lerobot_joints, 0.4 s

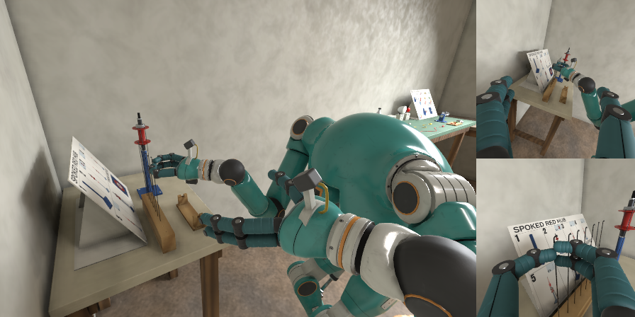R joints 65 -8 -13 111 -61 -70 121, 641 -106 253, 93 -37 0, -37 -93 1, 0, tips 0 -7 129, 12 5 130, -12 5 130. L joints 35 57 40 128 -68 64 -96, 450 239 329, 51 -85 -11, -82 -52 21, 126, tips 0 75 145, 12 -74 147, -12 -74 147. Torso joints 327. Base. Camera 534 548 525, -20 -91 -37, -98 21 2
{"right_j1.pos": 64.7, "right_j2.pos": -8.4, "right_j3.pos": -12.8, "right_j4.pos": 110.6, "right_j5.pos": -61.4, "right_j6.pos": -69.7, "right_j7.pos": 121.4, "right_grip.pos": 0, "right_thumb_x.pos": 0.0, "right_thumb_y.pos": -7.4, "right_thumb_z.pos": 129.1, "right_index_x.pos": 11.5, "right_index_y.pos": 5.1, "right_index_z.pos": 130.5, "right_middle_x.pos": -11.5, "right_middle_y.pos": 5.1, "right_middle_z.pos": 130.4, "left_j1.pos": 35.4, "left_j2.pos": 57.2, "left_j3.pos": 40.1, "left_j4.pos": 128.4, "left_j5.pos": -68.5, "left_j6.pos": 64.0, "left_j7.pos": -95.8, "left_grip.pos": 100, "left_thumb_x.pos": 0.0, "left_thumb_y.pos": 75.1, "left_thumb_z.pos": 145.4, "left_index_x.pos": 11.5, "left_index_y.pos": -74.1, "left_index_z.pos": 146.5, "left_middle_x.pos": -11.5, "left_middle_y.pos": -74.1, "left_middle_z.pos": 146.5, "t1.pos": 326.5, "forward.pos": 0.0, "left.pos": 0.0, "turn_left.pos": 0.0}

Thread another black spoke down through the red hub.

{"right_j1.pos": 74.0, "right_j2.pos": -8.9, "right_j3.pos": -9.2, "right_j4.pos": 114.2, "right_j5.pos": -56.4, "right_j6.pos": -76.4, "right_j7.pos": 111.1, "right_grip.pos": 0, "right_thumb_x.pos": 0.0, "right_thumb_y.pos": -5.6, "right_thumb_z.pos": 128.2, "right_index_x.pos": 11.5, "right_index_y.pos": 2.4, "right_index_z.pos": 128.8, "right_middle_x.pos": -11.5, "right_middle_y.pos": 4.1, "right_middle_z.pos": 129.4, "left_j1.pos": 35.4, "left_j2.pos": 57.3, "left_j3.pos": 40.2, "left_j4.pos": 128.4, "left_j5.pos": -68.5, "left_j6.pos": 64.0, "left_j7.pos": -95.8, "left_grip.pos": 100, "left_thumb_x.pos": 0.0, "left_thumb_y.pos": 75.2, "left_thumb_z.pos": 145.4, "left_index_x.pos": 11.5, "left_index_y.pos": -74.1, "left_index_z.pos": 146.5, "left_middle_x.pos": -11.5, "left_middle_y.pos": -74.1, "left_middle_z.pos": 146.5, "t1.pos": 326.3, "forward.pos": -0.1, "left.pos": 0.1, "turn_left.pos": 0.0}
